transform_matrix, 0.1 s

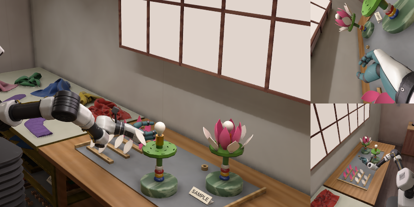R 602 -528 168, 98 -16 6, -12 -88 -45, 24, tips 16 27 125, 24 66 125, 7 66 126, -10 40 66, -21 39 59. Base. Camera -716 -1785 915, 68 65 -33, 69 -72 1
matrix: -0.126 -0.119 0.985 0.602 -0.436 -0.885 -0.163 -0.528 0.891 -0.450 0.060 0.168; gripper: 0.024; thumb: 0.016 0.027 0.125; index: 0.024 0.066 0.125; middle: 0.007 0.066 0.126; ring: -0.010 0.040 0.066; little: -0.021 0.039 0.059
base: 0.000 0.000 0.000

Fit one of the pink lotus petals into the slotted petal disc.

matrix: -0.067 0.083 0.994 0.619 -0.307 -0.950 0.059 -0.519 0.949 -0.301 0.089 0.159; thumb: 0.015 0.028 0.125; middle: 0.007 0.067 0.125; ring: -0.010 0.040 0.065
